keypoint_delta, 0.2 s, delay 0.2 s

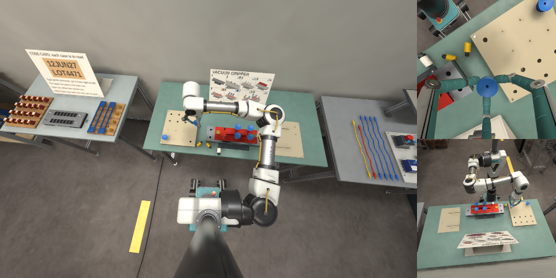R -77 793 413, 0 100 1, -39 -1 92, 30, tips 0 -20 199, 19 11 199, -19 11 199. Base. Camera 955, 0 93 36, 100 0 0

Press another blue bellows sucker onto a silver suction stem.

R615480491494499511505500484t500512496i484490494m517490494 B500500500
